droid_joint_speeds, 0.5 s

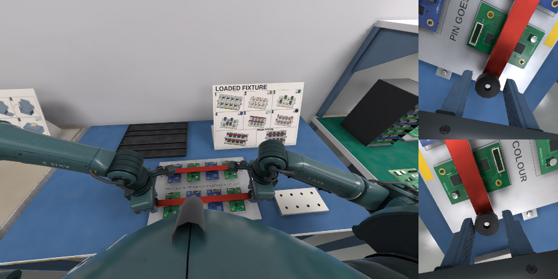R joints 33 47 -54 134 -124 106 167, 298 -178 63, 0 0 -100, 99 -12 0, 36. L joints 101 41 -129 132 -106 60 -168, 303 157 60, 0 -1 -100, -99 -16 0, 41. Torso joints 458. Base. Camera 110 -8 537, 70 -7 -72, -10 -99 0

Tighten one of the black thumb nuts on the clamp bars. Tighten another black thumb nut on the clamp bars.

[0.00, 0.00, 0.00, 0.00, 0.00, 0.00, 0.00, 0.67, 0.00, 0.00, 0.00, 0.00, 0.00, 0.00, 0.00, 0.68, 0.000, 0.000, 0.000, 0.000]
